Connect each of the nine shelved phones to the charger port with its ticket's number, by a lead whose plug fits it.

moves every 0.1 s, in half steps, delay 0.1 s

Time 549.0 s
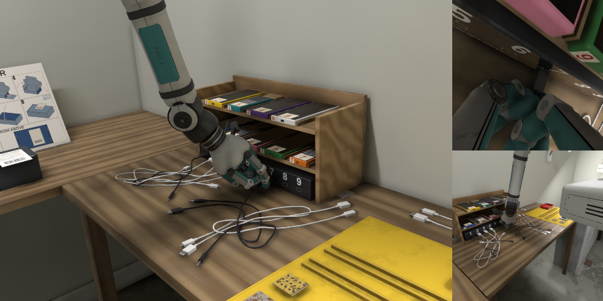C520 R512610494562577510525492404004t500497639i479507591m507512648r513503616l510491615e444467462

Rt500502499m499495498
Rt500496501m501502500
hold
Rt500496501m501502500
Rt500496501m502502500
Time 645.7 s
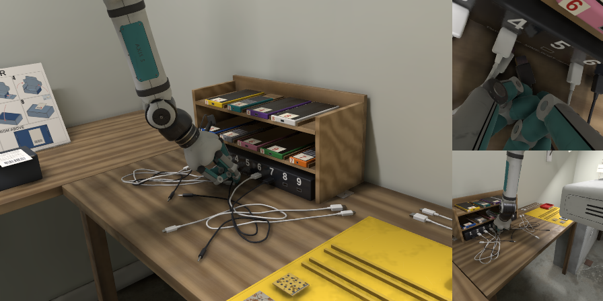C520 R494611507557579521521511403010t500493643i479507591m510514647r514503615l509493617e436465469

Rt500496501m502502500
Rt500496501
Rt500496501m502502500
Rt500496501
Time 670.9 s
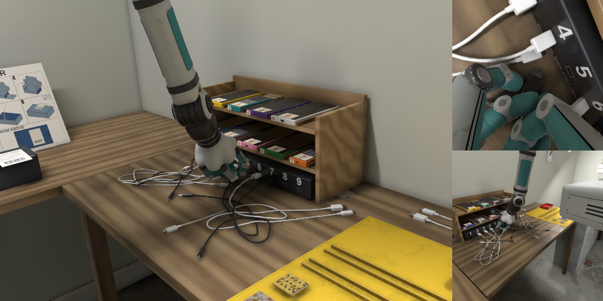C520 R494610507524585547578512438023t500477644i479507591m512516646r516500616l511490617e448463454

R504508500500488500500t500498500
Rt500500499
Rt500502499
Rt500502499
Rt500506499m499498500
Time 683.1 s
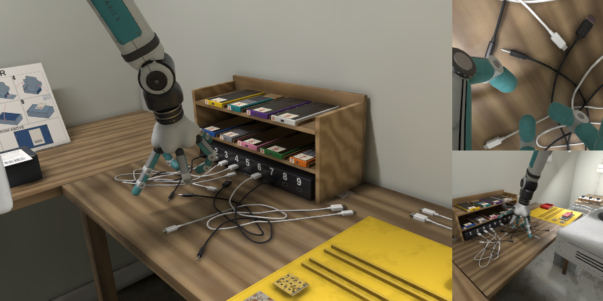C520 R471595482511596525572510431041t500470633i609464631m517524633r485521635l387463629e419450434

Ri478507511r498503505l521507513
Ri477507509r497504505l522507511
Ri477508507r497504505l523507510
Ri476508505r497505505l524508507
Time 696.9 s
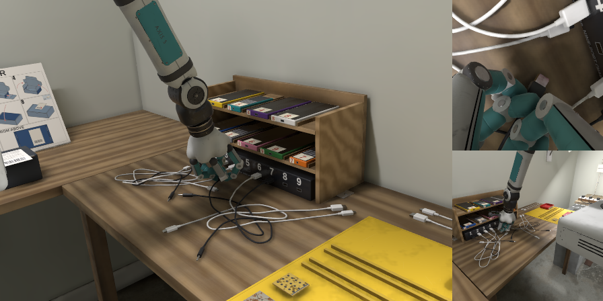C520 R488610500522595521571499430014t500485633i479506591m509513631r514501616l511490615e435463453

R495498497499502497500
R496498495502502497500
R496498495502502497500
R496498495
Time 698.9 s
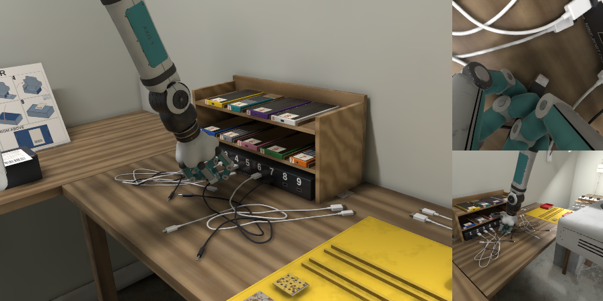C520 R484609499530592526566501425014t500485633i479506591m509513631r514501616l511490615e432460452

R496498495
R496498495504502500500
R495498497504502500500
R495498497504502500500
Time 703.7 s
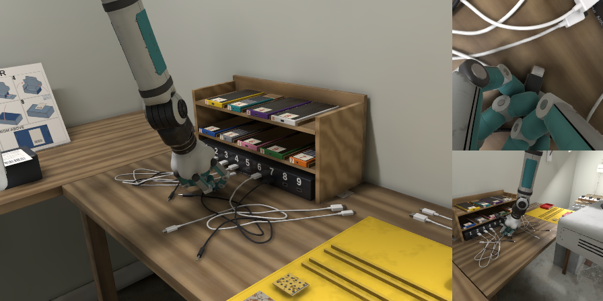C520 R481613498526589538562515423020t500480634i479506592m512517635r514501617l510489617e435462450

R497484496t500484503m512516508r497485483l506514484
R495478493501502498500m509513506l506514484
R489474487502504497500m503504504r497485483l506514484
R479478479504506493500m500500503
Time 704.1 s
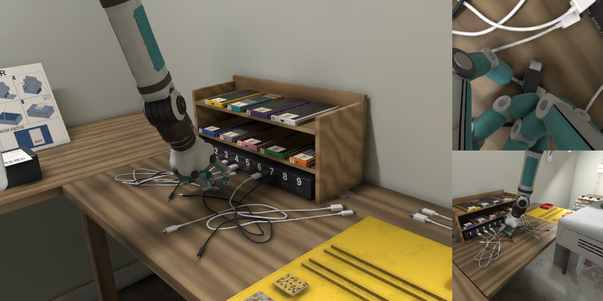C520 R480610497527589538562515423044t500463638i479507591m523531644r514501616l511490615e434460449

R476486473506510490500m498497501
R480492475505508491500m498498501l506514484
R485492482504506493500
R492494489
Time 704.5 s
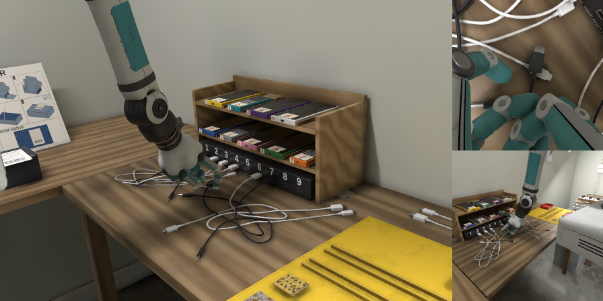C520 R476606493534586539558514420044t500462638i479507591m522531646r514501616l511490615e431456448

R497498494m500499500
hold
hold
Rt500491501m494491500
Rt500512498m493491501
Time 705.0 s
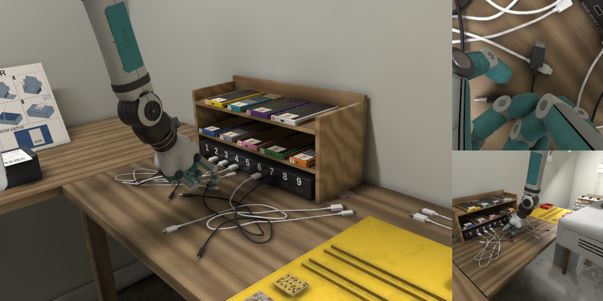C520 R475606491536585539557514419043t500462638i479507591m522530647r514501616l511490615e430455448

Rt500524498m493491501
Rm494492499
Rt500513500
Rt500504501
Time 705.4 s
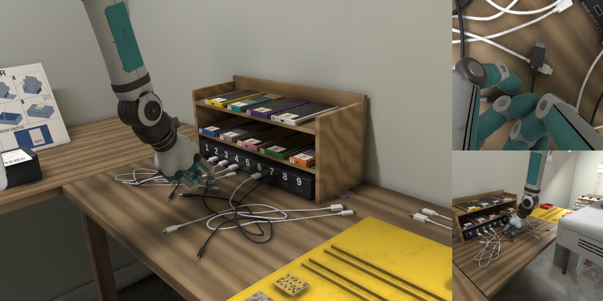C520 R475606491536585539557514419023t500480637i479507591m515520648r514501616l511490615e430455448

Rt500500502
Rt500499502
Rt500499502
hold
Rt500499501
Rt500499501
Rt500488502
Rt500480502
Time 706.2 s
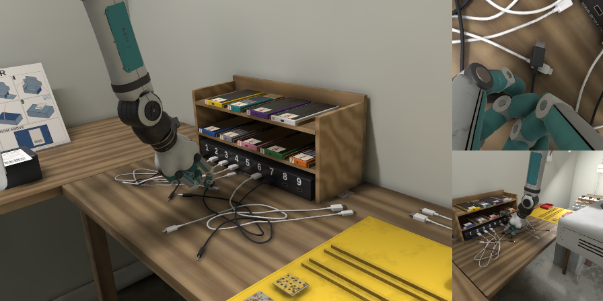C520 R475606491536585539557514419021t500480641i479507591m512517646r514501616l511490615e430455448

Rt500479502
Rt500485501
hold
Rt500497501
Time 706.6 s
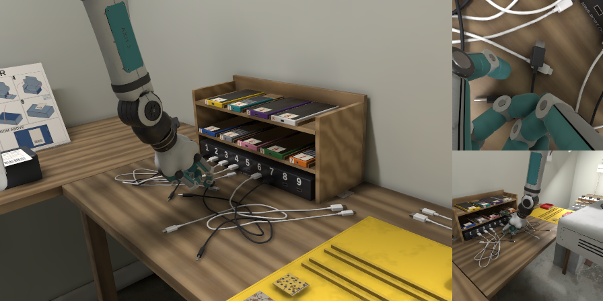C520 R475606491536585539557514419035t500458643i479507591m512517646r514501616l511490615e430455448

hold
Rt500499501
Rt500498501
Rt500497501
Rt500497501
Rt500497501
Rt500498501
Rt500509501m497496500
Rt500519503
Rt500519502
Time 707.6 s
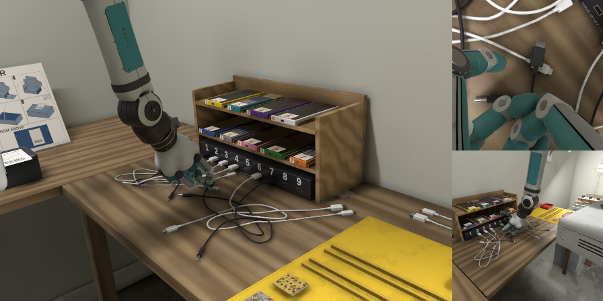C520 R475606491536585539557514419037t500455646i479507591m512516647r514501616l511490615e430455448

Rt500519500
Rt500511499
hold
Rt500502499
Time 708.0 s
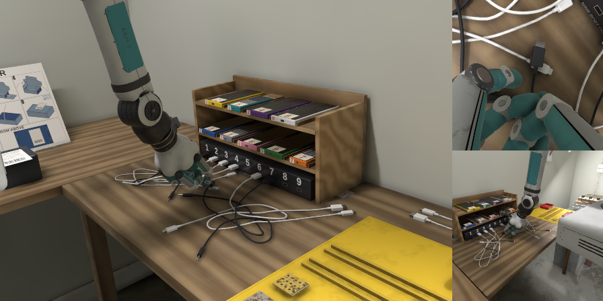C520 R475606491536585539557514419018t500479647i479507591m509513646r514501616l511490615e430455448

Rt500501499
Rt500501499
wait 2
R503500502501494498500t500502499r499495496l502504496
R509504505501488498500
R513508505503480499500
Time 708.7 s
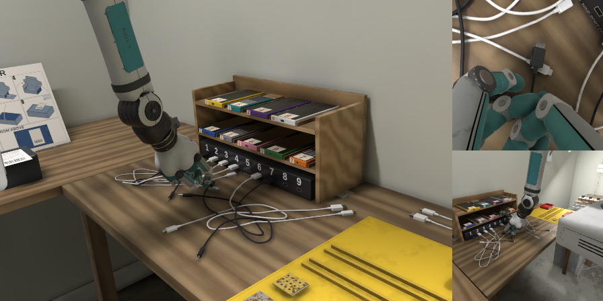C520 R476606492535584541560513421016t500482645i479507591m509513646r514501616l511490615e431456448

R516512504503478499500t500501499r499496496l502504496
R512512502503484499500
R504512500500492500500
R500510500500496500500t500501499
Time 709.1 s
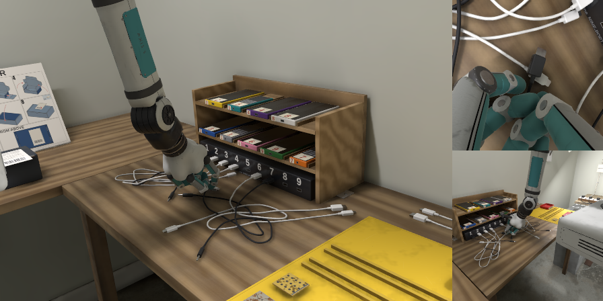C520 R479609493530584546569514429015t500483644i479507591m509513646r514501616l510490616e436460447

R498508499
Rt500501499
Rt500501499
R499498497
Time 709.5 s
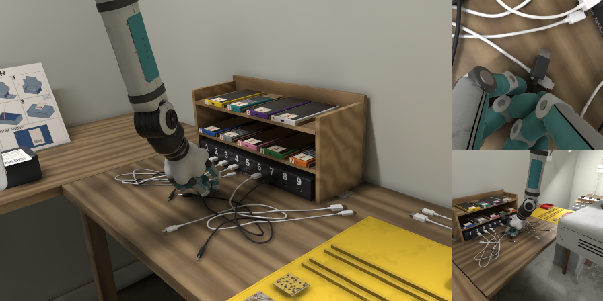C520 R479611494529584546570514430014t500484643i479507591m509513646r514501616l510490616e437461447

hold
Rt500502501m498498500
Rt500505499
Rt500507497
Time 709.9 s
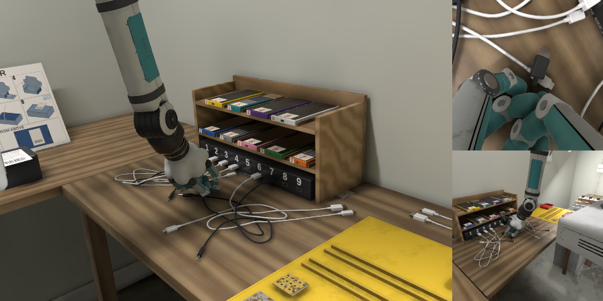C520 R479611494529584546570514430013t500486643i479507591m509512647r514501616l510490616e437461447

Rt500508496m499498500
Rt500508496m499498500
Rt500507497m499498500
Rt500507497m499498500
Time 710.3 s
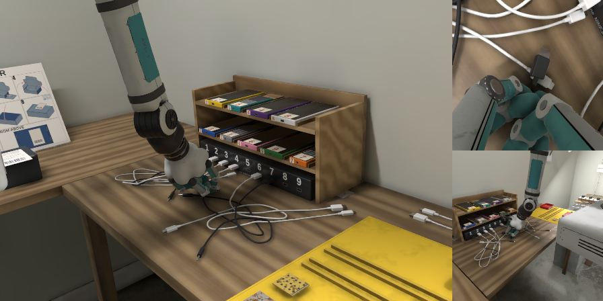C520 R478611494529584546570514430004t500496639i479507591m507510647r514501616l510490616e437461447

Rm498498499
Rt500504498m498497499l502504496
hold
hold
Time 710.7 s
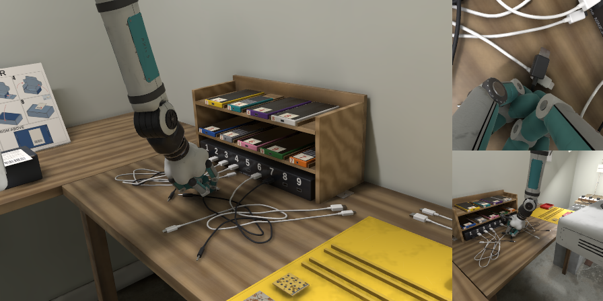C520 R478611494529584546570514430003t500497639i479507591m506509647r514502616l510490616e437461447

Rm497496498
Rt500503498
R499498497
R500498496m497496497
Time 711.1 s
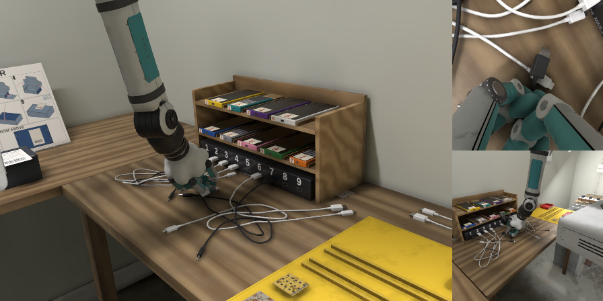C520 R479611494529584546570514430002t500496639i479507591m506508647r514502616l510490616e437461447

R499498493t500503498
R496498491t500503499m497496497
R496498491
R496498491t500503499
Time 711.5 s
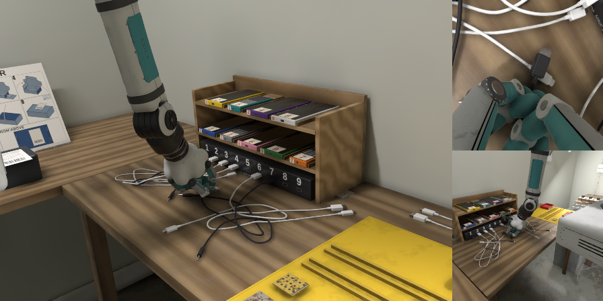C520 R478611492529584546570514430002t500496641i479507591m505507646r514502616l510490615e437461447

R498498492t500503499
R498498492t500503499
Rt500503499
hold
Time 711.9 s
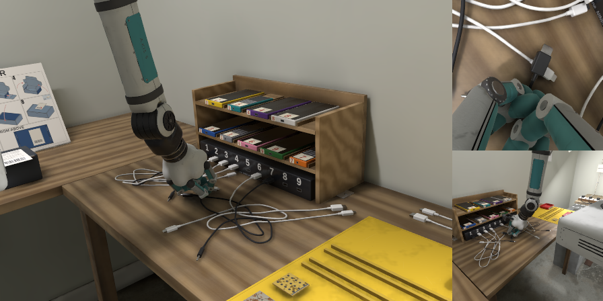C520 R478611491529584546570514430002t500495642i479507591m505506646r514502616l510490616e437460446

Rt500503498
Rt500502498
Rt500496501m501502500
hold
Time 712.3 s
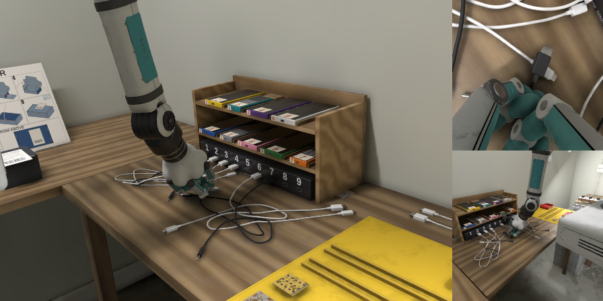C520 R478611491529584546570514430003t500494642i479507591m505507646r514502616l510490616e437460446

Rt500496501m501502500
Rt500496501m501502500
Rt500496501m502502500
Rt500496501
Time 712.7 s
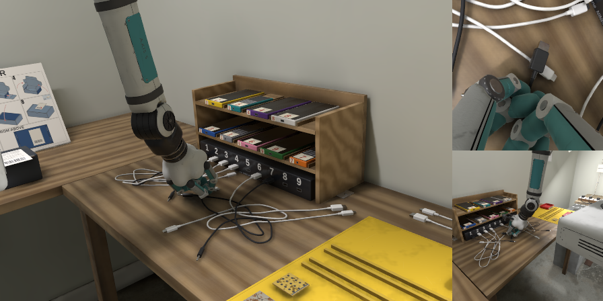C520 R478611491529584546570514430007t500490643i479507591m506509645r514502616l510490616e437460446

Rt500496501m502502500
Rt500496501
Rt500496501m501502500
Rt500496501m501502500
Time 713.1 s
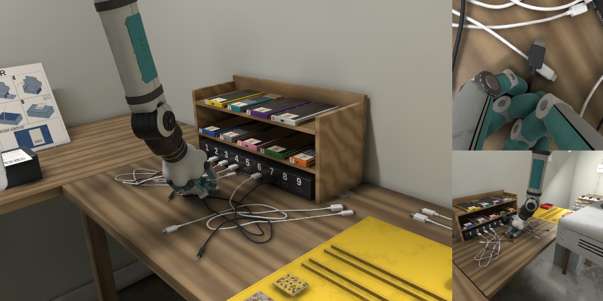C520 R478611491529584546570514430012t500485644i479507591m508511645r514502616l510490616e437460446

Rt500496501m501502500
Rt500496501m501502500
Rt500496501m502502500
Rt500496500m502502500
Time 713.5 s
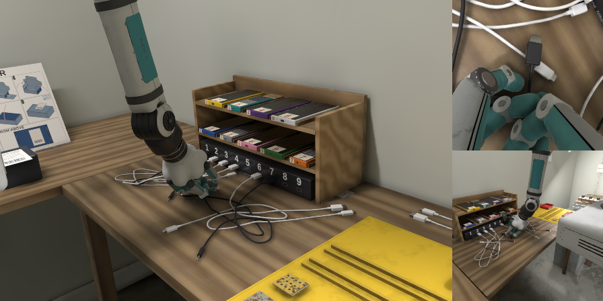C520 R478611491529584546570514430018t500479646i479507591m509513645r514502616l510490616e437460446

Rt500496500m502503500
R499490497t500496500m502503501
R499482497t500496500m503504501
R499486497t500496500m502503501
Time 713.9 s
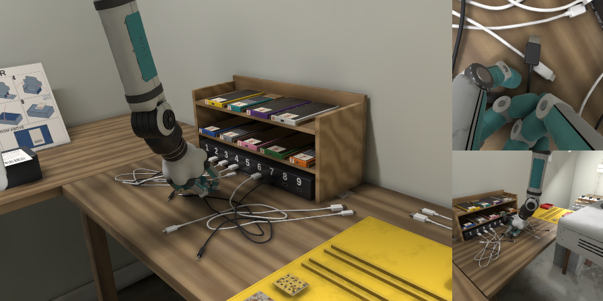C520 R478610491529584546570514430023t500475646i479507591m511516646r514502616l510490616e437460446

Rt500496500
Rt500496500
Rt500496500
Rt500496500m499498500
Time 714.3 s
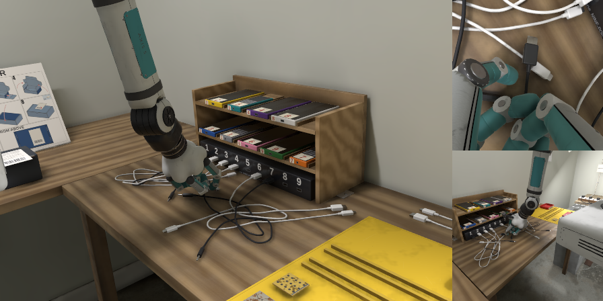C520 R478609491529584546570514430028t500470646i479507591m513518646r514502616l510490616e436459445

Rt500496500
Rt500508497m499499500
Rt500508498
Rt500508497
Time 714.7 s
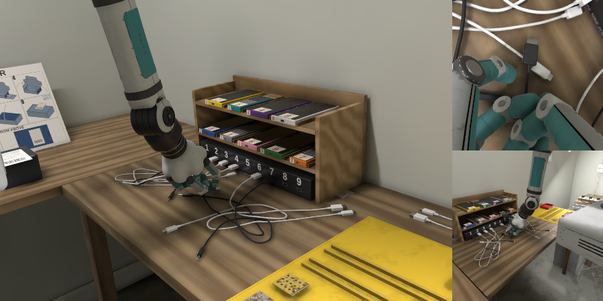C520 R478609491529584546570514430026t500471644i479507591m512516646r514502616l510490616e436459445

Rt500508497
hold
Rt500506497
hold
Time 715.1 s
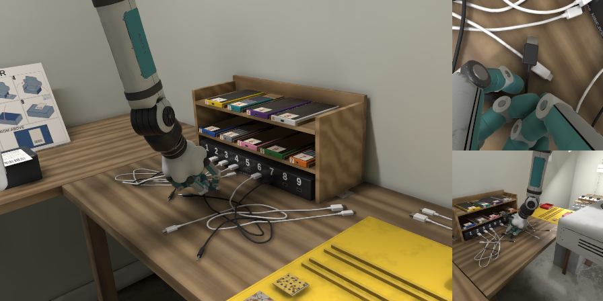C520 R478609491529584546570514430020t500480641i479507591m512517646r514502616l510490616e436459445

hold
Rt500499499
Rt500498500
hold
Rt500496500m501501500
Rt500496500
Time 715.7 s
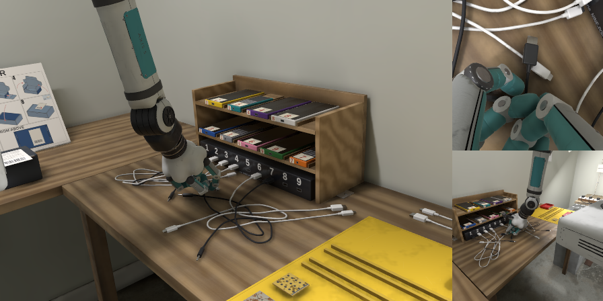C520 R478609491529584546570514430020t500481639i479507591m512517646r514502616l510490616e436459445

hold
Rt500496500
Rt500496500
hold
